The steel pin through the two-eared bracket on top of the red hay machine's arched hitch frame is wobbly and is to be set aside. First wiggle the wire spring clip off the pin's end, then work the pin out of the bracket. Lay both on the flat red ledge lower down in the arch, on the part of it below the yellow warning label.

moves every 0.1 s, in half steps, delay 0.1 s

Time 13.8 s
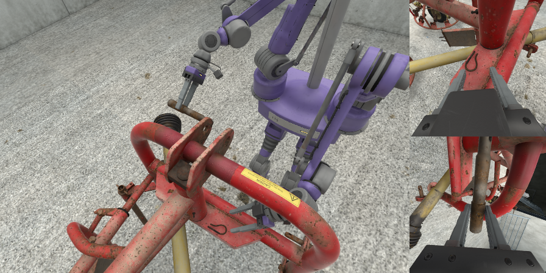C552 R470649397454564438462423448029e586570468 L510701315421561500500500600051e595591363

R577558465 L576454546500492502500
R576552446498498500500 L578450540500494502505
R574550439496498499500 L579446532500496502500
R574550437 L578442526500498500506
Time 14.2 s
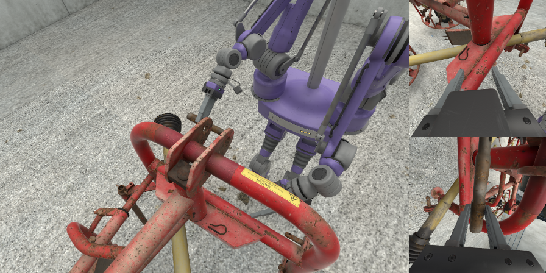C552 R488663387454563438463422449029e584571480 L529689325420560495494500600059e608576376

R574548436 L576438516500498498500
R574548436498500500500 L576434507500500498506
R574548436496500499500 L575432503500500498500
R571548433 L574432499501500496506
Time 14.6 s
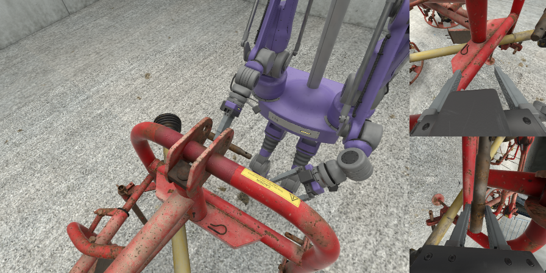C552 R503674374453562437464421450029e564566473 L546675328421561495494500600071e621568394

R564550427 L572432498
R553550421 L570434498500500498503
R536548413503500496500 L557446499500500498500
R519546408509500494500 L541460498
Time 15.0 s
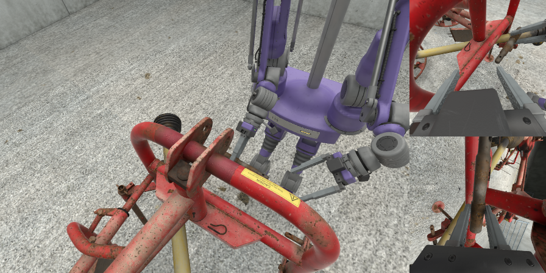C552 R514686357453563437463422449029e551568444 L560662328423563495494500600080e627566412

R499540404514500491500 L523478499
R485534403514500491500
R474534405514500491500
R468534408515500489500
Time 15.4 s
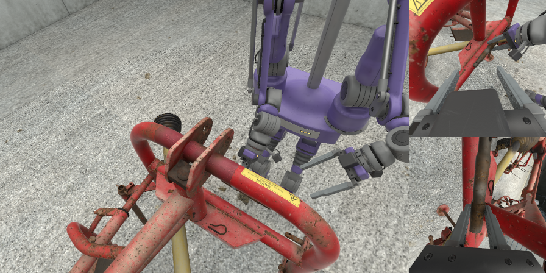C552 R513694338457571445459430442029e549573431 L563659328423563495494500600080e627566415

R462536417519500486500
R459536428524500482500
R466532448522500484500
R476524467517500487500
